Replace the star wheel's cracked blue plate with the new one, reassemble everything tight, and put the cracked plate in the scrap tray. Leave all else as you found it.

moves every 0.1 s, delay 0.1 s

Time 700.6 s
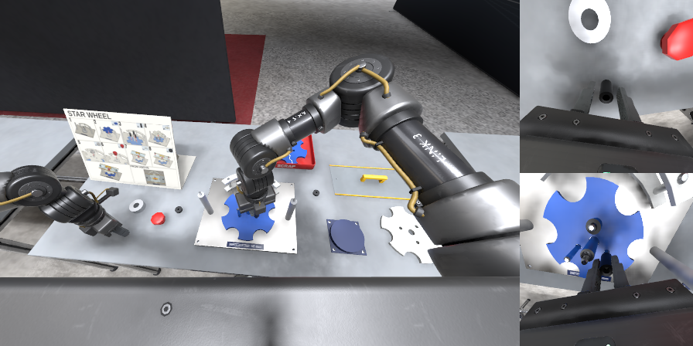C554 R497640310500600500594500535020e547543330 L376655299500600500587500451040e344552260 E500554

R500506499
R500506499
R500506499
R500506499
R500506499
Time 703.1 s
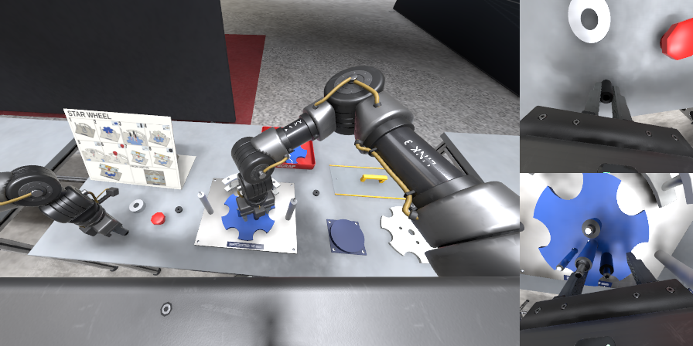C554 R497645310500600500594500535070e547547330 L376655299500600500587500451019e344552260 E500554

R500479499 L501476501
R500470500 L502464501
R501465500 L507454505500500500500
R501463500 L513449508
R503462501e506465496 L521450513
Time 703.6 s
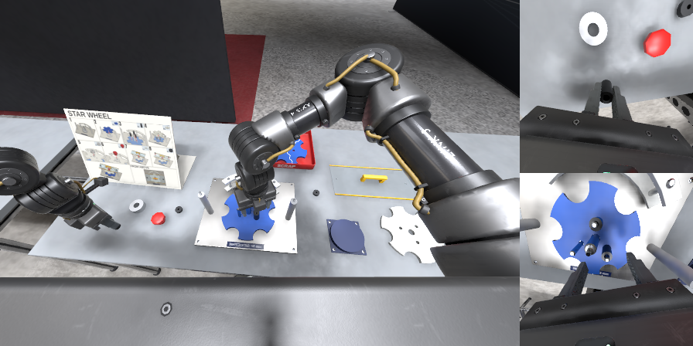C554 R497630310500600500594500535070e549536330 L379636301500600501587500451019e343548257 E500554

R506462504500501500500e509456493 L528454517e507477530
R519466508500505500500e522459494 L535461520e513467539
R534471514499509500500e539470497 L540466521e519460543
R547479517499513500500 L545472520e525462547
R554487517500514500500 L550476519e528468547
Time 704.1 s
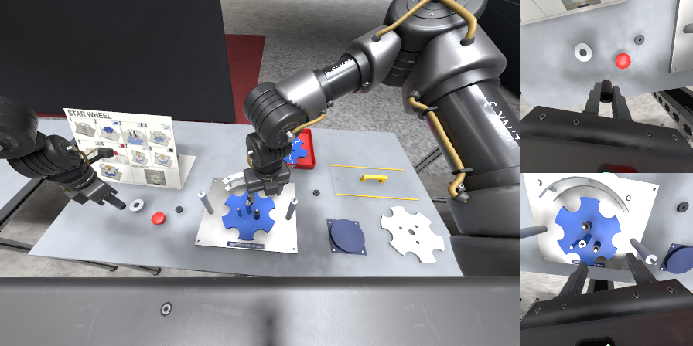C554 R509614315500600500597500524070e564519328 L396617310500600500587500451019e351532276 E500554

R558494514500515500500 L552482518e534466547
R557498511500515500500 L553486516e539467546
R558500508500515499500 L554489513e542473544
R558501505500515499500 L555492510e544483542
R558502502500516500500 L556495507e546486539
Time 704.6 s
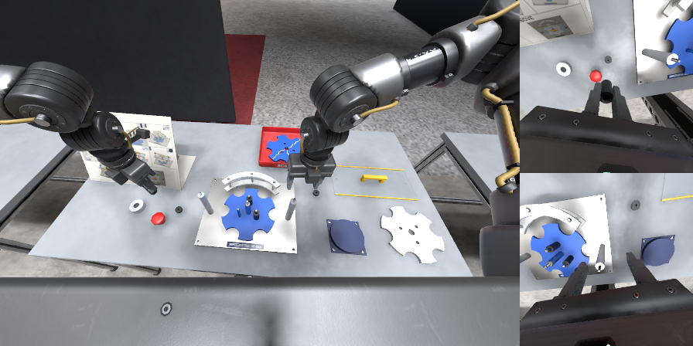C554 R539612320500600500600500498070e594518323 L423610318499600500587500451019e371518299 E500554

R558502499500516500500 L556496505e548488536
R559503495500515500500 L557497502e551490534
R558504492500515499500 L557499498e553493531
R557505489499516499500 L557500495e555495528
R556506486499516500500 L556500493e556495523
